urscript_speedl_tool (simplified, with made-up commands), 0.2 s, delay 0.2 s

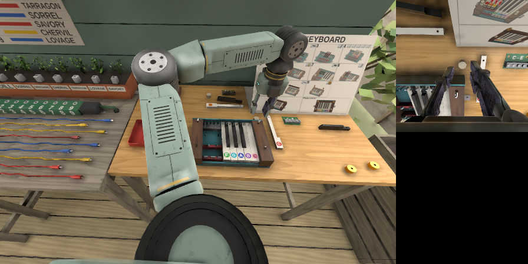R 244 431 452, 0 100 0, 100 0 -4, 36. Base. Camera 495, 0 78 62, 100 0 0

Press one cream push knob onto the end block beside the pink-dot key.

speedl(in_tool([0.000, -0.002, 0.082, 0.00, 0.00, 0.04]), a=5)
rq_move(179)
set_base([0.000, 0.000, 0.00])
